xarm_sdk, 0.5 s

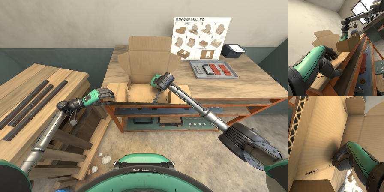R 557 -113 17, 37 -54 -75, 62 75 -23, 0, tips 13 34 124, 20 47 123, 5 50 123, -12 50 120, -28 51 109. L 460 203 14, 34 -69 -64, -28 58 -77, 44, tips 15 -17 124, 21 -77 125, 4 -76 126, -13 -77 122, -27 -79 109. Base. Head 0 46. Camera 135 1 495, 59 0 -81, 0 -100 0
right.set_servo_cartesian([557.2, -113.2, 16.9, -162.9, 38.0, 151.0])
right.set_gripper_position(0)
right.move_thumb(13.5, 34.4, 124.2)
right.move_index(19.6, 46.6, 122.7)
right.move_middle(4.7, 49.9, 122.6)
right.move_ring(-12.5, 50.1, 120.4)
right.move_little(-27.8, 50.8, 108.8)
left.set_servo_cartesian([459.8, 203.1, 13.9, -129.8, 0.5, -153.9])
left.set_gripper_position(394)
left.move_thumb(14.8, -17.0, 124.0)
left.move_index(21.2, -76.6, 125.4)
left.move_middle(4.0, -76.4, 125.7)
left.move_ring(-12.6, -77.2, 121.6)
left.move_little(-27.4, -78.9, 109.1)
base.move(0.0, 0.0, 0.0)
head.move(0.0, 46.0)

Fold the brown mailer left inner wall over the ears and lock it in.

right.set_servo_cartesian([556.5, -117.3, 1.2, -162.0, 37.1, 151.6])
right.move_thumb(17.2, 53.8, 117.0)
right.move_index(20.6, 43.9, 121.1)
right.move_middle(4.1, 49.5, 122.7)
right.move_ring(-12.5, 50.0, 120.3)
right.move_little(-28.0, 50.7, 108.8)
left.set_servo_cartesian([474.9, 173.0, 90.9, -142.8, 7.0, -154.3])
left.set_gripper_position(400)
left.move_index(21.2, -76.8, 125.4)
left.move_middle(4.0, -76.6, 125.8)
left.move_ring(-12.6, -77.7, 121.6)
left.move_little(-27.5, -78.9, 109.1)
head.move(0.1, 46.0)
